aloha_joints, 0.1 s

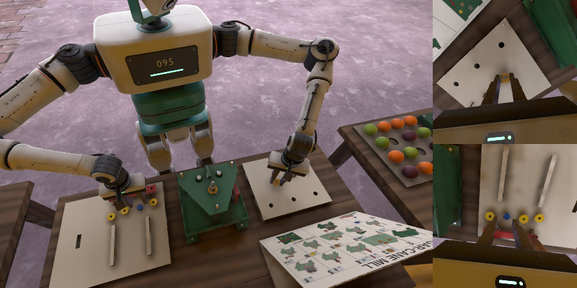R joints 80 56 -104 122 -108 74 -105, 357 -225 40, 0 0 -100, -10 -100 0, 42. L joints 94 53 -119 96 90 -64 6, 463 314 41, 0 0 -100, -59 -81 0, 27. Torso joints 386. Base. Camera 688 -46 760, -54 22 -81, 35 94 2
[1.643, 0.931, -2.079, 1.676, 1.566, -1.121, 0.107, 0.21, 1.388, 0.974, -1.819, 2.125, -1.880, 1.287, -1.836, 0.33, 0.386, 0.000, 0.000, 0.000]

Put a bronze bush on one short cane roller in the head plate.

[1.725, 0.970, -2.035, 1.726, 1.606, -1.228, 0.058, 0.00, 1.388, 0.974, -1.819, 2.125, -1.881, 1.287, -1.836, 0.33, 0.386, 0.000, 0.000, 0.000]
